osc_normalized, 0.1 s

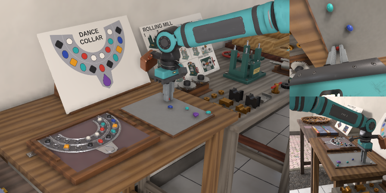R 749 -59 843, 0 0 -100, 34 94 0, 12. Camera 255 1126 1450, 40 -81 -43, -89 -45 1

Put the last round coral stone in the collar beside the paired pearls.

[-0.001, -0.002, 0.045, 0.000, 0.000, 0.000, 1.00]
